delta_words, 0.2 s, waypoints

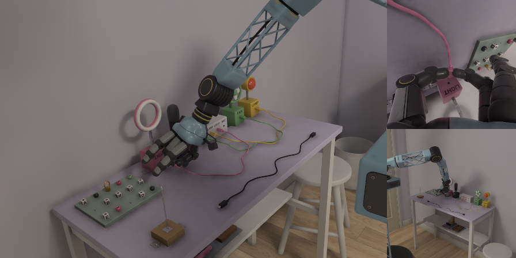R -116 588 1051, -56 83 -10, -58 -47 -66, 5, tips 0 -17 157, 30 94 177, 0 11 160, -30 94 176. Camera 625, -3 40 91, 100 9 0

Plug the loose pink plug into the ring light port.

R left 1 down 1 away 2 tipaway 0 close 5t500516491i500498501m500473480r500499501
